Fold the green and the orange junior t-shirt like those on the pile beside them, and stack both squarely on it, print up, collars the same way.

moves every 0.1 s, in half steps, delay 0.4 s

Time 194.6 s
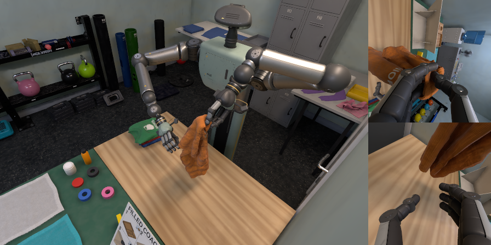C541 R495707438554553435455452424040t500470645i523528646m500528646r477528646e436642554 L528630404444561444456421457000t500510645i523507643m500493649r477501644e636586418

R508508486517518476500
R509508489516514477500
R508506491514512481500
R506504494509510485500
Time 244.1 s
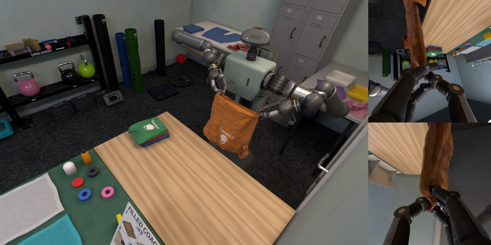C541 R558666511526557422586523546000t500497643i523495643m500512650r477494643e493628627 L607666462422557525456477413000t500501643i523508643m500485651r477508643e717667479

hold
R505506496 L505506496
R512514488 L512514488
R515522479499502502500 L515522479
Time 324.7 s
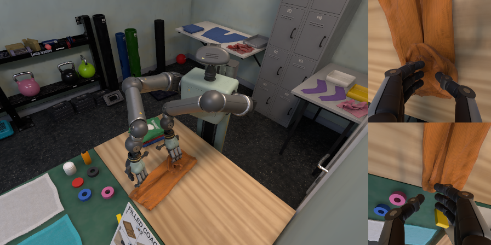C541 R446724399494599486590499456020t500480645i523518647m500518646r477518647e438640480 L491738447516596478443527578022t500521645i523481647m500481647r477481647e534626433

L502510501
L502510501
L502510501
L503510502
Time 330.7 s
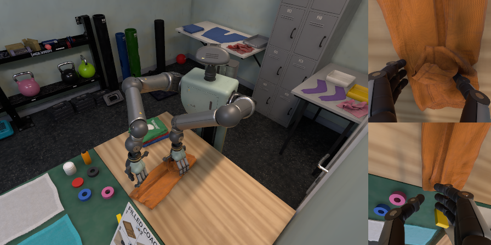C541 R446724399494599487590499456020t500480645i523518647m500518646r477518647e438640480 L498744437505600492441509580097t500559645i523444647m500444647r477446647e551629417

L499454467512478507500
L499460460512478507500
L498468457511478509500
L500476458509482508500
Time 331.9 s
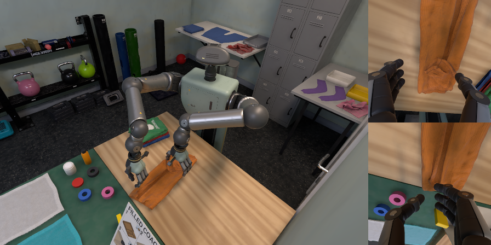C541 R446724399494599487590500456020t500480645i523518647m500518646r477518647e438640480 L497723422493599508419490558108t500564645i523439647m500438646r477439647e574626410

hold
L500498504
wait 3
B503503495
B510512482
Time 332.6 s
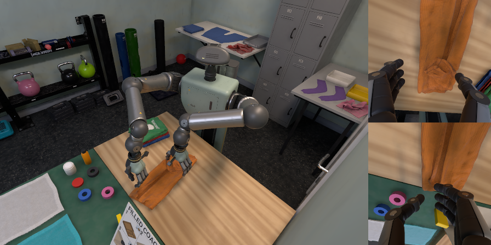C541 R446724399494599487590500456020t500480645i523518647m500518646r477518647e438639480 L497723422493599508419490558108t500564645i523439647m500438646r477439647e574626410

L500500500 B518522469
B521525465
B515518475
hold
hold
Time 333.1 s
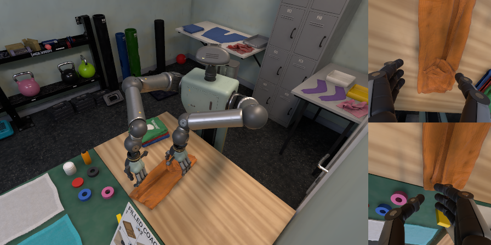C541 R443723399494599486588499453020t500480645i523518647m500518646r477518647e438640480 L495722421493599508421490561108t500564645i523439647m500438646r477439647e570626403

hold
hold
hold
hold
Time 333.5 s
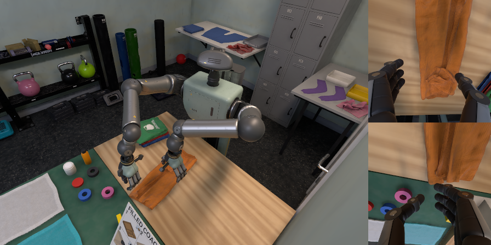C541 R438725395493599488586500448020t500480645i523518647m500518646r477518647e438639479 L491723414494599509425489565108t500564645i523439647m500438646r477439647e566625397

hold
hold
hold
hold
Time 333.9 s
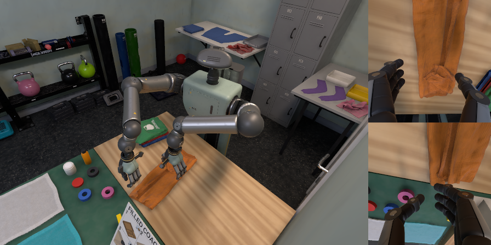C541 R438724397493599487585499448020t500480645i523518647m500518646r477518647e438640479 L491723416494599509425490565108t500564645i523439647m500438646r477439647e566626397

R502500504500492500500t500497500i500503500m500503500r500503500 L501498491500492500500t500496499i500502499m500504500r500501499
R504500505500484500500t500494500i500507500m500506500r500507500 L501498479503482499500t500493499i500505499m500507500r500505499
R506498506500476500500t500491500i500510500m500509500r500510500 L502496471504474498500t500490500i500508500m500510501r500508500
R506498509501470498500t500492500 L499494467504466498500t500490500i500510500m500511500r500510500
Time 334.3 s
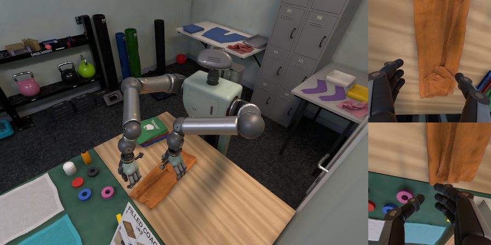C541 R438724397493599487586500448020t500480645i523518647m500518646r477518647e438639479 L491723416494599509425490565108t500564645i523439647m500438646r477439647e566626397

R506498509501466498500m500505500 L497494463504462498500i500511500m500511500r500511500
R505498508498466499500 L495496462506462499500t500494500i500511500m500511500r500511500
R506500509498466499500 L493498463506462499500t500495500i500511500m500511500r500511500
R506500509501466498500 L490498466504462498500t500494500i500511500m500512500r500511500
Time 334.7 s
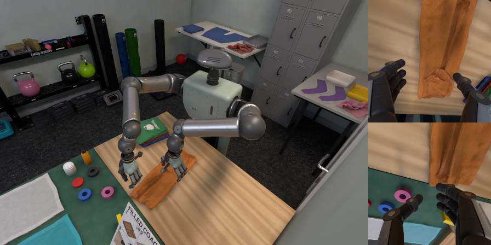C541 R439724398495599486592499461033t500474645i523525647m500525647r477525647e437639481 L491722411493599510416489553093t500556645i523445646m500446647r477444647e568627395

R506500506501466498500 L489496468504462498500t500492500i500512500m500512500r500512500
R504500505500466500500 L490496470504464498500t500491500i500512500m500511500r500512500
R504500505500466500500 L487498471504464498500t500491500i500505500m500505500r500505500
R504500505501466498500 L485500472504462498500t500490500i500505500m500504500r500505500
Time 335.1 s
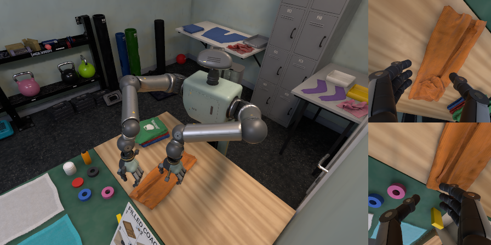C541 R440724399499599485599498486040t500470645i523528647m500528647r477528647e435638483 L489722403491599512404489526073t500550645i523458646m500459647r477458647e569630394

R502502504501466498500 L484498473504462498500t500489500
R503502502498466499500 L481498477504464498500t500499500i500501500r500502500
R503502502498468499500e510494492 L478500479505464496500t500495499i500504499m500504499r500505499
R502502504501466498500 L475502480503462495500t500497500i500501500m500501500r500501500
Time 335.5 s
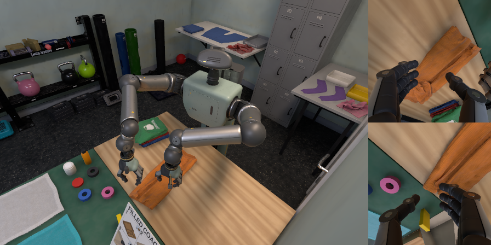C541 R441725400504599486599498512040t500470645i523528647m500528647r477528647e435637483 L487722396490599512401490497053t500541645i523469646m500470647r477469647e567633393

R503504499501466498500 L475508480503462495500t500499500
R505508496501466498500 L474512481504464493500t500494499i500502500m500502500r500502500
R508512495500466500500 L473516483504464493500t500499500i500500501m500499500r500499500
R507514497500466500500 L470520484501462494500t500498500i500501500m500500499r500501500
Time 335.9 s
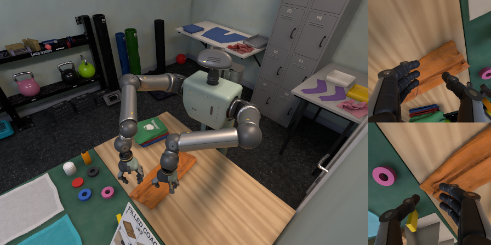C541 R442726400508599488593497537040t500470645i523528647m500528647r477528647e436636483 L482722390489599513405493469044t500534645i523472646m500473646r477473646e563636393

R508514495501468498500 L469522486501464494500t500499500i500499500m500499500r500499500
R509514494501468498500 L468526487502464492500
R509514494500470500500 L470524488503466495500
R508512495500474500500e516522477 L472520492502472497500
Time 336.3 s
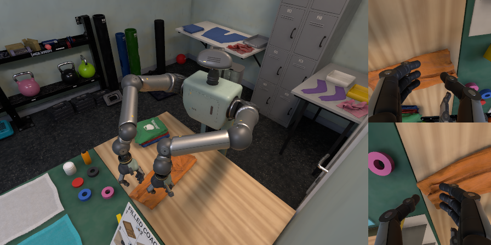C541 R443728399512599491580496560040t500470645i523528647m500528647r477528647e439636480 L476725386490599513417499444040t500531645i523473647m500473646r477473646e554640394

R507508497500480500500 L479516496502480497500
R506506499500486500500 L487510499499486497500
R503502499 L494504501498492499500
L501500503500498500500
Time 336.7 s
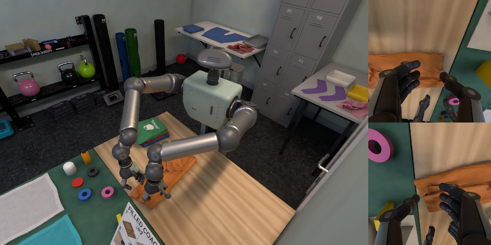C541 R444731397514599495564495577040t500470645i523528647m500528647r477528647e443639475 L468731382491599513435504424040t500530645i523472647m500472646r477472646e544646398

R502498504500500500500
hold
R501498503
hold
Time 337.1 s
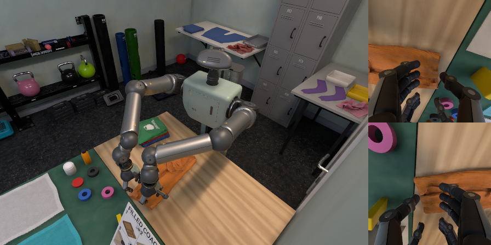C541 R445733396515599496557495582040t500470645i523528647m500528647r477528647e444640474 L466733382492599512442505418040t500530645i523472647m500472646r477472646e541648399

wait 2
L503498502
hold
L502498501
hold
Le493490507
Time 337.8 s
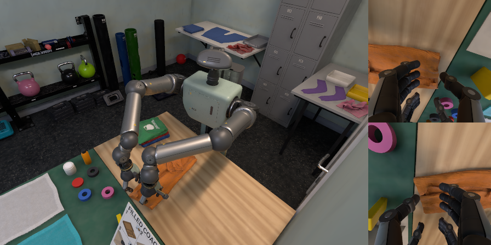C541 R445733396515599496557495582040t500470645i523528647m500528647r477528647e444640474 L466733382492599513442506419040t500530645i523472647m500472646r477472646e541648399

Le496478510
Le496478510
Le494484510
R500500500 L502500504e494486510
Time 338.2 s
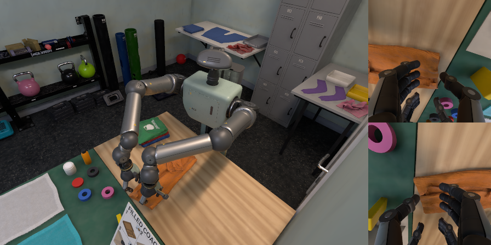C541 R445733396515599496557495582040t500470645i523528647m500528647r477528647e444640474 L466733382492599512442506418040t500530645i523472647m500472646r477472646e541647400

R499508497503498499500 L501506503503500499500e486498510
R497516493504496498500 L497516501504500498500
R495524490506494494500 L494526499507498497500
R493528489509494494500e543558454 L494530499508498495500
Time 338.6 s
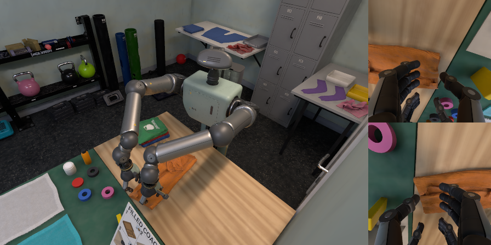C541 R445733396515599496557495582040t500470645i523528647m500528647r477528647e444640474 L466733382492599512442505418040t500530645i523472647m500472646r477472646e541642401

R494528487508494495500 L496530500508500495500
R497522489507494497500 L497526498507500497500
R499514494504494498500 L497518501506498499500e476520516
R502508497 L498510503e483512513
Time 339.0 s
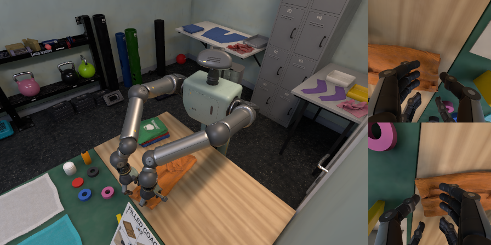C541 R443738394518598502553488584040t500470645i523528647m500528647r477528647e450647467 L464738381494598517443511418040t500530645i523472647m500472646r477472646e536646404

L501502503500500500500
R501500503500500500500 L502500504
hold
hold
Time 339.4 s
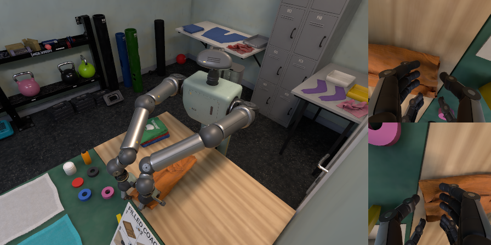C541 R443742391521598506550485585040t500470645i523528647m500528647r477528647e457654462 L463743381496598521444515418040t500530645i523472647m500472646r477472646e532649406

hold
R503502507 L503502502
R505508508 L503508502
R506510506 L503510502
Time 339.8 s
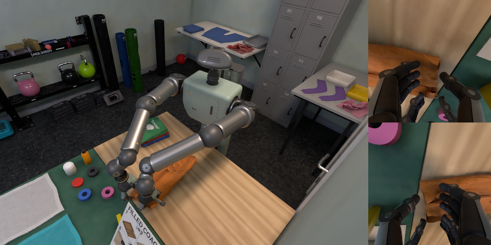C541 R443742391521598506550484585040t500470645i523528647m500528647r477528647e457655461 L463743381496598521444515419040t500530645i523472647m500472646r477472646e532650406

R506510506 L503510502
R506508506 L503510502
R504510505 L503510502
R504510505 L503508502
R504510505 L502508504
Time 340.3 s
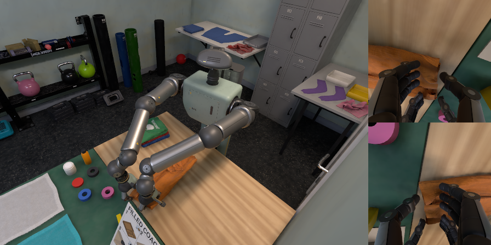C541 R443744392521598506550484585040t500470645i523528647m500528647r477528647e457656462 L463745381496598521444515419040t500530645i523472647m500472646r477472646e532651405

R502508504 L502510504
R502498504 L502498504
hold
L502496501
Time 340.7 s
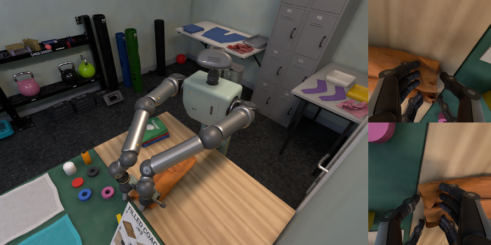C541 R444747392521598506550484585040t500470645i523528647m500528647r477528647e456657462 L463747381496598521444515419040t500530645i523472647m500472646r477472646e532652405

hold
hold
hold
hold
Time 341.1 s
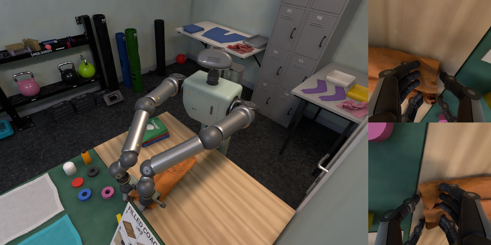C541 R444747392521598506550484585040t500471645i523528647m500528647r477528647e456657462 L463747381496598521444515419040t500530645i523472646m500472646r477472646e532652405

L503500502
R502502504 L502502504
R502504504 L502504504
R504506505 L501504503
L502506504
L502506504501500498500t500500501
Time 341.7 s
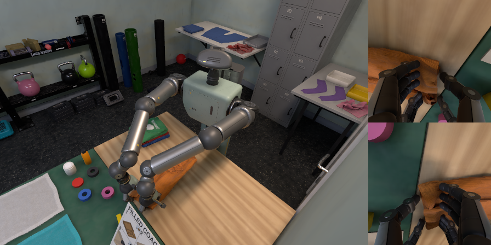C541 R444747392520598506550484585040t500471645i523528647m500528647r477528647e456657462 L464748381496598521444515419040t500530645i523472646m500472646r477472646e532653405

hold
hold
Rr500499500
R503504507t500503501i500496500m500496500r500496500 L503506507t500497500i500504500m500503500r500503500
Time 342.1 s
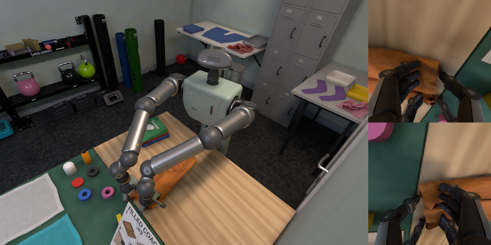C541 R444747392520598505550485585039t500471645i523528647m500528647r477528647e456657462 L463748381496598521444515418039t500529644i523472646m500472646r477472646e532653405

R504504509t500504500i500495500m500495500r500495500 L506504509t500496500i500505500m500505500r500505500
R507504511i500495500m500495500r500495500 L507504511
R508506514t500505500i500495500m500495500r500495500 L507504511t500496500i500505500m500505500r500505500
R506504513t500505500i500495500m500495500r500495500 L507504511t500496500i500505500m500505500r500505500
R508504514i500495500m500495500r500495500 L508502510t500496500i500505500
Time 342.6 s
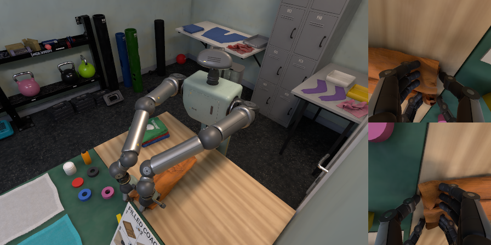C541 R444747392520598505550485585036t500471645i523526647m500525647r477525647e456657462 L463748381496598520444515418035t500528645i523475646m500475646r477474646e532653405

R508504514i500495500m500495500r500495500 L508502510t500496500i500505500m500505500r500505500
R509504515t500507499i500495500m500495500r500495500 L507502511t500496500i500505500m500505500r500505500
R508504514t500506500i500495500m500495500r500495500 L505502510t500496500i500504500
R504502512t500505500i500495500m500495500r500495500 L506502509t500496500i500504500m500505500r500505500
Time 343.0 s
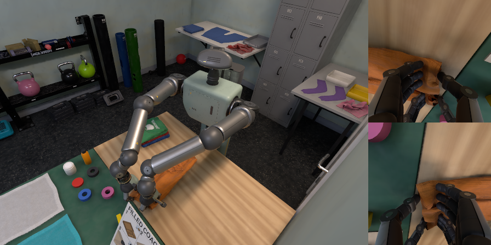C541 R445747393520598505550486585031t500471646i523520647m500520647r477519647e454655463 L464748382496598521444515419026t500524644i523480646m500480646r477480646e533652404

R505502510t500505500i500495500m500495500r500495500 L506504509t500496500i500504500m500505500r500505500
R505504510t500505500i500495500m500495500r500494500 L506504509t500496500r500505500
R505504510t500505500i500495500m500495500r500494500 L506502509t500496500i500503501m500505500r500505500
R505502510t500505500i500495500m500495500r500494500 L505502508t500496500i500502501m500505500r500505500
